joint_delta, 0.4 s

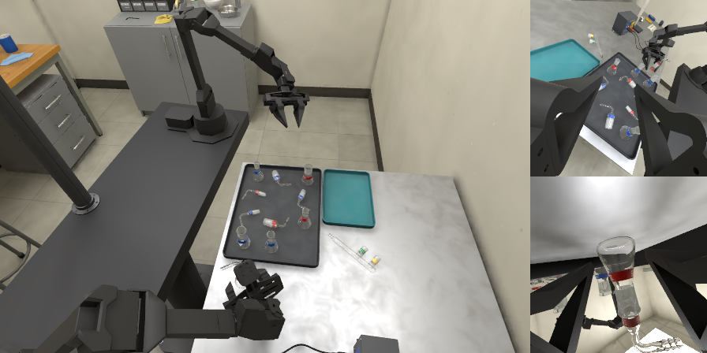R joints 27 47 82 55 82 -132, 379 -119 27, -59 61 -53, -72 -70 -1, 62. L joints -4 -5 127 77 61 79, 424 323 217, 37 -82 -43, -84 -49 21, 39. Camera 566 -437 819, -21 64 -74, 97 25 -5

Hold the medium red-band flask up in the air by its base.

R505501501501498499494
